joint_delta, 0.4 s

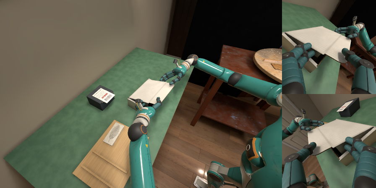R joints 63 57 -15 82 -60 64 -119, 623 -172 126, 26 91 -31, 78 -39 -49, 76, tips 0 -43 146, 12 50 146, -12 50 147. L joints 82 59 -49 93 -59 33 -107, 621 22 128, 30 -90 -31, -76 -42 49, 75, tips 0 43 146, 12 -53 145, -12 -46 147. Torso joints 384. Base. Camera 421 409 641, 38 -57 -73, -81 -58 2

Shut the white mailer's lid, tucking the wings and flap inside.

R510485495488510514487481t500500500i500479502m500482499 L498479509486516519477481t500500499i500525502m500510500 B500500500
